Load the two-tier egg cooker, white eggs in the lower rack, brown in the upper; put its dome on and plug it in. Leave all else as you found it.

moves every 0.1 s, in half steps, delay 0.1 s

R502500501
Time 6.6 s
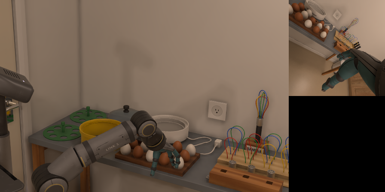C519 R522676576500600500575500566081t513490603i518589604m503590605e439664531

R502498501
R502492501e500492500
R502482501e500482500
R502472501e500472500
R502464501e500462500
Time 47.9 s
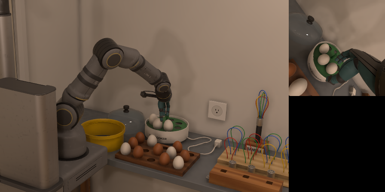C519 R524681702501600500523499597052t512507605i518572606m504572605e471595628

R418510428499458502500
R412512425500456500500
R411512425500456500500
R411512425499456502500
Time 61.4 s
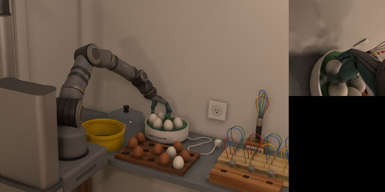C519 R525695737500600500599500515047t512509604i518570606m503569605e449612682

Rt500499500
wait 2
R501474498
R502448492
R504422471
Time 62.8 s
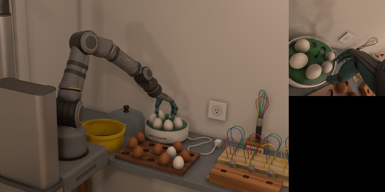C519 R529682702500600501597500525051t512507604i518571606m504572605e449592658

R514522381500488500500
R516522382500490500500
R516520387500490500500
R514518399499490502500
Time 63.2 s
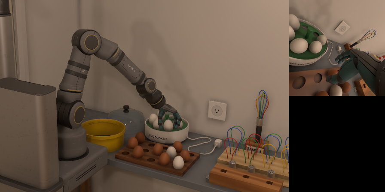C519 R532686681500600501595500532051t512507604i518571606m504572605e453589646

R513514414500492500500
R513514423500492500500
R510520438
R507530452
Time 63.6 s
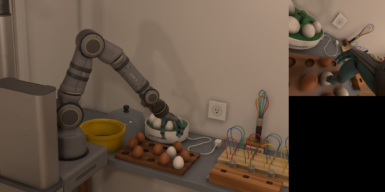C519 R534689667500600500593500537051t512507604i518571606m504572605e457588634

R505528473
R504518488
hold
hold
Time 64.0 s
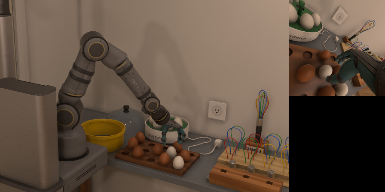C519 R534693663500600501593500537051t512507604i518571606m504572605e461589632

R500504500
R500526500
R499550502498498499500t500503500i500498500m500497500
R501564503t500505500i500496500m500495500
R501560503t500505500i500496500
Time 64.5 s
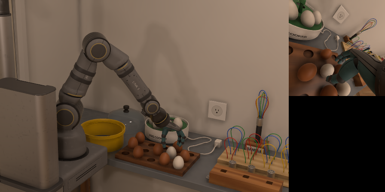C519 R534699663500600500593500537049t512508604i518570606m504571605e466592633

R500540500t500505500i500496500m500495500
R500520500t500504500i500495500m500495500
Rt500504500i500495500m500495500
Rt500504500i500494500m500495500
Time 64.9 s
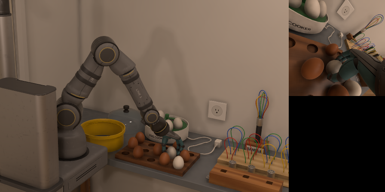C519 R534705663501600500593500538039t513514604i518565606m504564605e470594634

Rt501500500i500499500m499500500
Rt501504499i500497499m500499499
Rt501509499i500494499m500498499
R499494502t501511498i500492498
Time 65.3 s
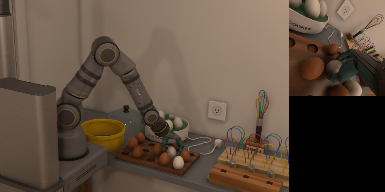C519 R534705664501600500593500538037t513514604i518564605m503563605e470594634

R501470503
R500442509t500511499i499492499m500496500
R501412523
R502398544
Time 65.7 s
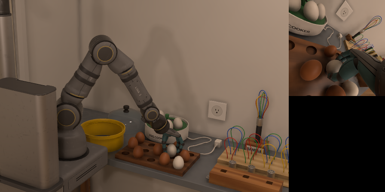C519 R534699664501600500593500538036t512515604i518564605m503562605e463591634

R503402572499492502500t501511498
R504420597499484502500
R506446615500480500500
R505466624500478500500
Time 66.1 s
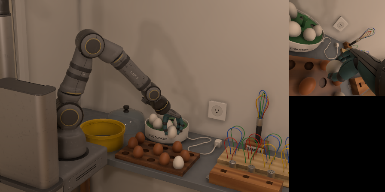C519 R534683677500600499590500543035t512515605i517564606m503562605e456588639

R505480629500478500500
R506484632500480500500
R506488632500480500500
R504488631500480500500
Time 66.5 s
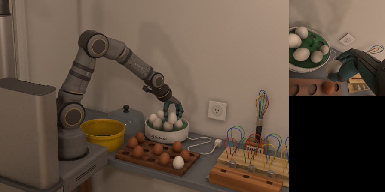C519 R535679700500600499584501554035t512515604i517564606m503562605e461592647

R504488631503480499500
R504488631503482499500
R505494626503480499500
R506504615500482500500
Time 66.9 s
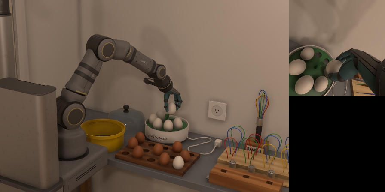C519 R536677724500600499577501564035t512515604i517564606m503562605e467599658

R504524583500486500500
R501540550
R502536519
hold
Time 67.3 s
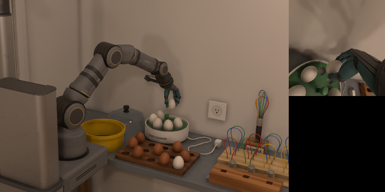C519 R537682738500600499572501570035t512515604i517564606m503562605e471606665

hold
hold
R504520497503500499500
R505540498
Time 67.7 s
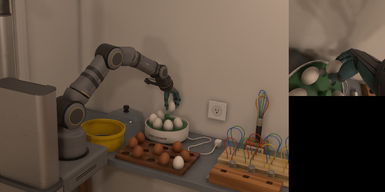C519 R537683738500600499572501570035t512515604i517564606m503562605e471607665

R505554498503502499500
R503550499
R500538500
R500526500t500508499i500494499m500497499
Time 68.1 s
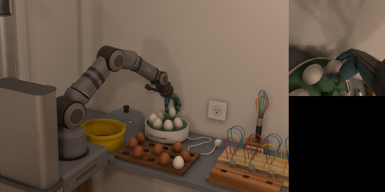C519 R538692738500600501572499569035t512515604i517564606m503562605e473610667

R501514498t500503500i500498500m500499500
Rt500499500i500501500m500501500
R501502498t500499500i500502500m500502500
Rt500498500i500502500m500502500
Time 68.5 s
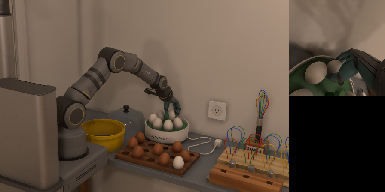C519 R538695738500600501572499569038t512513605i518565606m503563606e473611667

Rt500498500i500502500m500503500
Rt500495500i500505500m500506500
Rm500506500
hold
